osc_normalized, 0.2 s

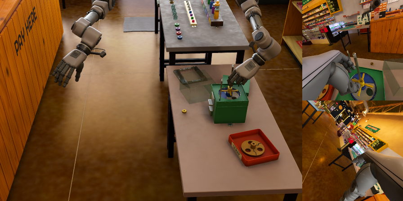R 685 -274 284, 31 -29 -90, 92 -15 37, 96, tips 15 -12 123, 26 105 124, 5 106 125, -16 106 122, -40 102 103. L 411 425 208, -20 -33 -92, -80 60 -4, 38, tips 15 -20 124, 23 -73 126, 5 -73 125, -11 -40 66, -27 -38 59. Base. Camera 1970 385 1179, -79 -18 -58, -22 98 -1

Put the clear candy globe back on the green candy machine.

[0.000, 0.000, 0.000, 0.000, 0.000, 0.000, -1.00, 0.000, 0.000, 0.000, 0.000, 0.000, 0.000, 0.000, 0.000, 0.000, 0.000, 0.000, 0.000, 0.000, 0.000, 0.000, 0.016, 0.010, 0.158, 0.000, 0.000, 0.000, 0.21, 0.000, 0.000, 0.000, 0.000, 0.000, 0.000, 0.000, 0.000, 0.000, 0.000, 0.000, 0.000, 0.000, 0.000, 0.000, 0.000, 0.000, 0.000]
